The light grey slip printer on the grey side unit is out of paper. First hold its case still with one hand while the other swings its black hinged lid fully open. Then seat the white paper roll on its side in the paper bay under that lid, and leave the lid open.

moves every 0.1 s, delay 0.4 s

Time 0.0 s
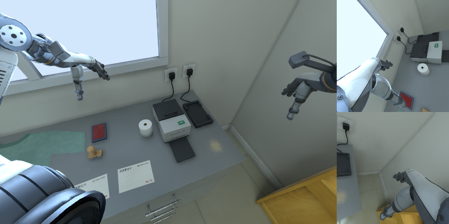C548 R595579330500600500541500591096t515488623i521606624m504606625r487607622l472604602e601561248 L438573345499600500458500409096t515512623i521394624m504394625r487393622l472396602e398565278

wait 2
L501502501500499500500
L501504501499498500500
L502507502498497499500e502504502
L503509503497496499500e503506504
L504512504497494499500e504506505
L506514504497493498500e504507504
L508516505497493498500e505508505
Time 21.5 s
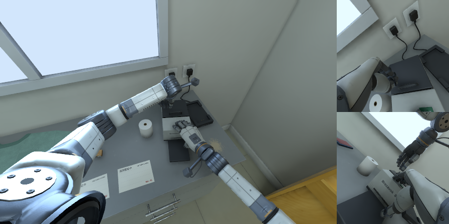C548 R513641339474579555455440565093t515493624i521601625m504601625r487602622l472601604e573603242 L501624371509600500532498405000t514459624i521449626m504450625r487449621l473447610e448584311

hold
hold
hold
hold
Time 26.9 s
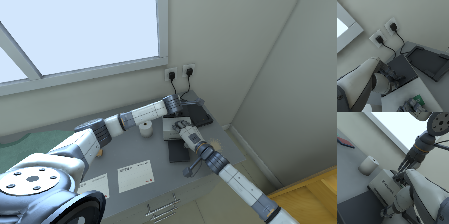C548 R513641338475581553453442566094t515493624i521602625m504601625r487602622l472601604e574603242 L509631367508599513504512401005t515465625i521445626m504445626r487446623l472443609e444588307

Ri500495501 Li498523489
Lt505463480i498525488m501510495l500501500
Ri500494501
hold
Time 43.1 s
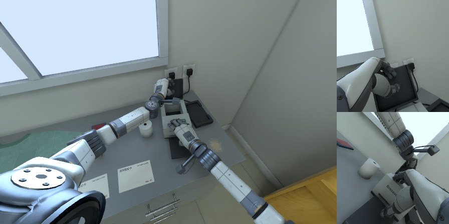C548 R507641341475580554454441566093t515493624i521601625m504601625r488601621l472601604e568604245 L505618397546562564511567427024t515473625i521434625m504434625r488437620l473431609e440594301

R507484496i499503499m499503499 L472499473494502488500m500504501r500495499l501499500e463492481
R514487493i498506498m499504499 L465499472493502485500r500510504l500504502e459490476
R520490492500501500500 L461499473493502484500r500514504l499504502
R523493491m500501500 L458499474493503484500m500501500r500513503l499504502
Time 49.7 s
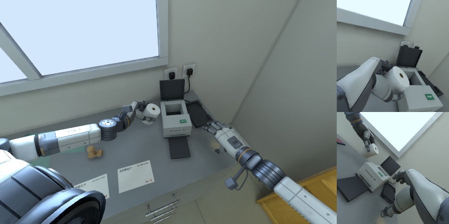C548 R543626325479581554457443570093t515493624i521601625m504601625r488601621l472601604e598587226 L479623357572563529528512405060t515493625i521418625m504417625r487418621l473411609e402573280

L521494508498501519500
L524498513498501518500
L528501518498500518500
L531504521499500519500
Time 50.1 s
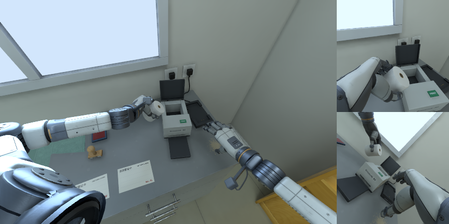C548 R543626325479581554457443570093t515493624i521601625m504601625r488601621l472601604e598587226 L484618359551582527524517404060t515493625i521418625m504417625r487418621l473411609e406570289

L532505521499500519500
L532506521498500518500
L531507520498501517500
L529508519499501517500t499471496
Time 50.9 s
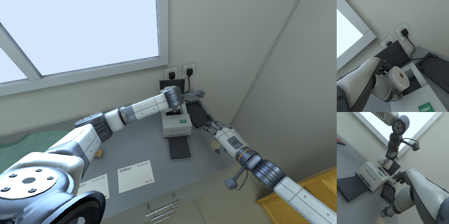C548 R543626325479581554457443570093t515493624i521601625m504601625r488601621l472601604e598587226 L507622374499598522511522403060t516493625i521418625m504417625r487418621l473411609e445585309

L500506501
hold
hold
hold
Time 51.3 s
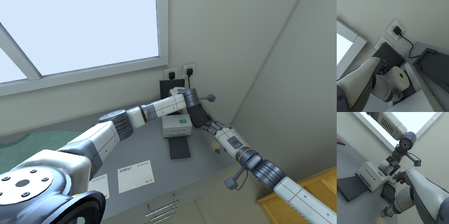C548 R543626325479581554457443570093t515493624i521601625m504601625r488601621l472601604e598587226 L512628378483596521507522403060t515493625i521418625m504417625r487418621l473411609e461584312

L499500500
L498501502499499500500
L498502504499499501500
L498501504
L497501504
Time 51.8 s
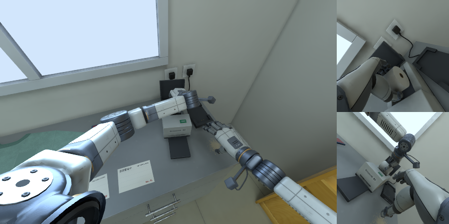C548 R543626325479581554457443570093t515493624i521601625m504601625r488601621l472601604e598587226 L512629379482596521507523403060t515493625i521418625m504417625r487418621l473411609e462585311

L497502504500499501500
L497502504
L499503502
L499504501
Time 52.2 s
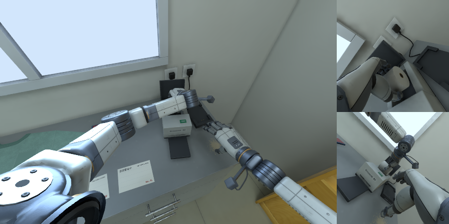C548 R543626325479581554457443570093t515493624i521601625m504601625r488601621l472601604e598587226 L511630380481596520508522403060t515493625i521418625m504417625r487418621l473411609e463584311

L499505501
L499505501
L500505500
L500505499
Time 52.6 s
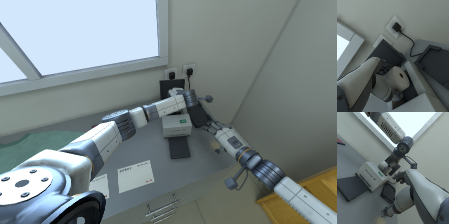C548 R543626325479581554457443570093t515493624i521601625m504601625r488601621l472601604e598587226 L510631382480596520508522403060t515493625i521418625m504417625r487418621l473411609e463584311

L500505500
L500505500
L500505500
L500505500
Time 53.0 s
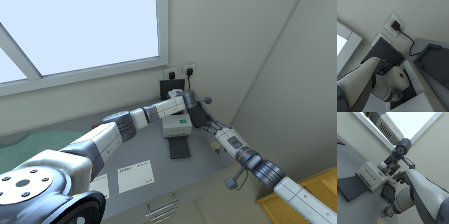C548 R543626325479581554457443570093t515493624i521601625m504601625r488601621l472601604e598587226 L509633382480596520508522403060t515493625i521418625m504417625r487418621l473411609e464585311

L500503500
hold
hold
Lt499478498i500512499m500507499r500503500
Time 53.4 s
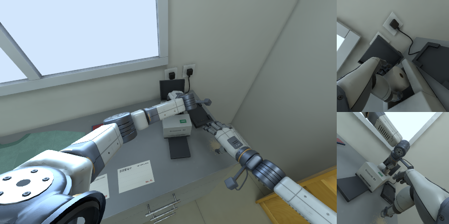C548 R543626325479581554457443570093t515493624i521601625m504601625r488601621l472601604e598587226 L509636382480596520508522403060t515493625i521418625m504417625r487418621l473411609e464586310

Lt499493500i500504500m500502500r500501500
Lt500501500i500499500m500499500r500499500l500499500
Lt500503500i500497500m500497500r500497500l500497499
Lt500504500i500495500m500495500r500495500l500496499
L500500500l500499500
Lt500500499i500495500m500496500r500495500l500499500
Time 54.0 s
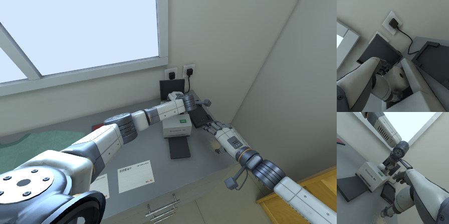C548 R543626325479581554457443570093t515493624i521601625m504601625r488601621l472601604e598587226 L509637382480596520508522403061t515494625i521418625m504417625r487417621l473411609e464586310

Lt500499500r500496500
L500500499t500499500
L500496499m500499500
L500491500e498494504
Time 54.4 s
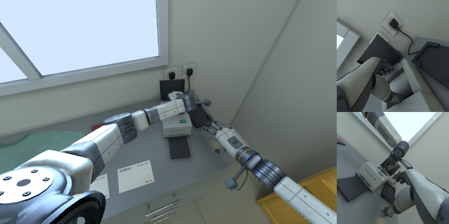C548 R543626325479581554457443570093t515493624i521601625m504601625r488601621l472601604e598587226 L509637382480596520508522403070t515498625i521413625m504412626r487413621l473409609e464586310

L500484501
L500479501
L500474500
L501471498500500499500
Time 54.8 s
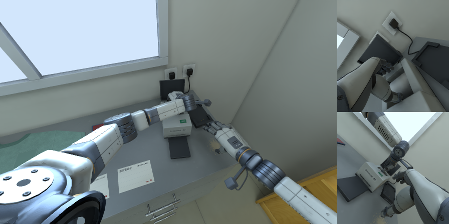C548 R543626325479581554457443570093t515493624i521601625m504601625r488601621l472601604e598587226 L509636382480596520508522403071t515496625i521410625m504410625r487409621l473409609e464586310

L501467495500501497500
L500464491501501496500
L501464484503501496500
L502467478505501496500e486495502
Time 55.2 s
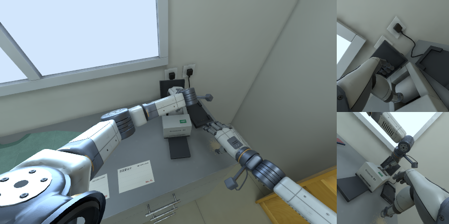C548 R543626325479581554457443570093t515493624i521601625m504601625r488601621l472601604e598587226 L509628382480596520508522403071t515496625i521410625m504410625r487409621l473409609e463583313

L502471473507501497500
L502474470508501497500
L502481474506501498500
L501487482504500499500
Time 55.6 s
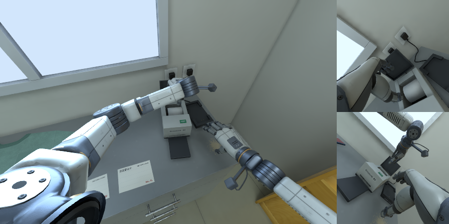C548 R543626325479581554457443570093t515493624i521601625m504601625r488601621l472601604e598587226 L510613378485596523508524403071t515496625i521410625m504410625r487409621l473409609e458580314

L501494491502500499500
hold
hold
Ll499498499
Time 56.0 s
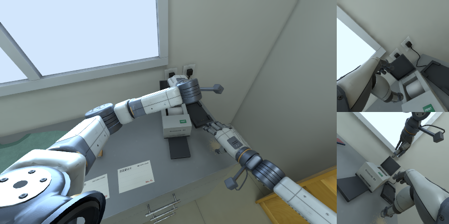C548 R543626325479581554457442570093t515493624i521601625m504601625r488601621l472601604e598587226 L511602366491594533508534406071t515496625i521410625m504410625r487409621l473409609e453580314

hold
hold
hold
hold
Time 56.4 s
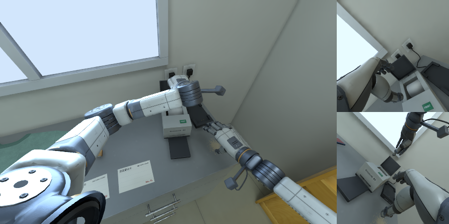C548 R543626325479581554457443570093t515493624i521601625m504601625r488601621l472601604e598587226 L512600364491593535508535407071t515496625i521410625m504410625r487409621l473409609e452580314

hold
hold
hold
hold
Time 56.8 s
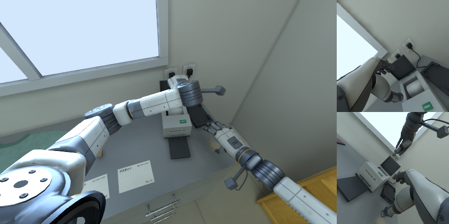C548 R543626325479581554457443570093t515493624i521601625m504601625r488601621l472601604e598587226 L512600364491593535508535407071t515496625i521410625m504410625r487409621l473411609e452580314

hold
hold
hold
hold
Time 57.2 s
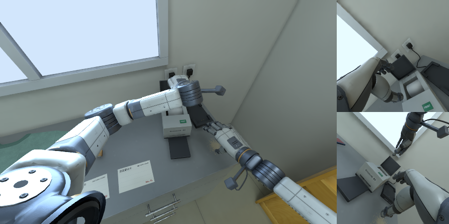C548 R543626325479581554457443570093t515493624i521601625m504601625r488601621l472601604e598587226 L512600364491593535508535407071t515496625i521410625m504410625r487409621l473411609e453580314

done
